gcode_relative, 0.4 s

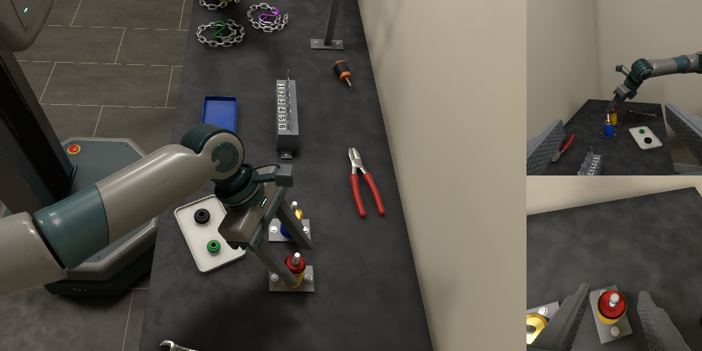R 656 -511 87, 53 -25 -81, -42 -91 0, 60. L 539 39 325, 19 -97 -13, -97 -21 14, 128. Camera 569 -816 766, 4 58 -82, 100 0 4

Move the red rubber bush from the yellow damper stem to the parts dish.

T1 G91 G1 X-0.2 Y0.3 Z-1.0 A0.0 B0.0 C0.0 S20.3
T2 G91 G1 X0.0 Y0.1 Z0.0
